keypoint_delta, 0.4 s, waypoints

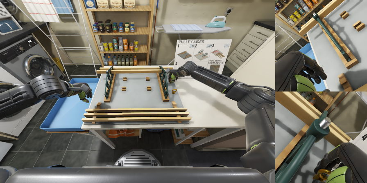R 262 502 526, 1 100 0, -3 0 100, 10, tips 16 33 124, 22 57 126, 4 59 126, -13 52 122, -27 54 109. L -275 418 300, 0 100 -3, 2 -3 -100, 19, tips 15 -30 124, 21 -64 126, 4 -64 125, -13 -64 122, -28 -66 110. Base. Head 0 50. Camera 544, 0 77 64, 100 0 0

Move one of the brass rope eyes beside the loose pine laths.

R499455486500500511500500490t500511497i499494498m500493497r500500500l500501500 L499500499500499497500500506t500500500m500500500r500500500l500500500 B501500500
